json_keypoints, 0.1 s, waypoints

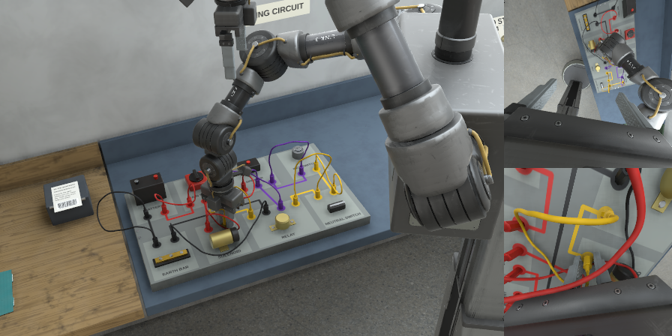R 535 -159 45, 0 0 -100, -89 46 0, 22. L 450 -79 589, 0 1 -100, 1 -100 -1, 110. Base. Camera 220 926 1135, 16 -76 -63, -98 -16 -5
{"right": {"points": [534.8, -158.8, 164.6, 553.1, -168.4, 44.6, 516.1, -149.4, 44.6]}, "left": {"points": [450.7, -79.7, 709.5, 450.7, -144.1, 589.1, 449.9, -14.1, 589.8]}, "base": [0.0, 0.0, 0.000]}

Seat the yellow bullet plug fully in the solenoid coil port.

{"right": {"points": [536.1, -156.2, 164.4, 554.6, -165.8, 44.4, 517.5, -146.8, 44.4]}, "left": {"points": [450.4, -80.5, 709.6, 450.4, -144.9, 589.3, 449.7, -14.9, 590.0]}}
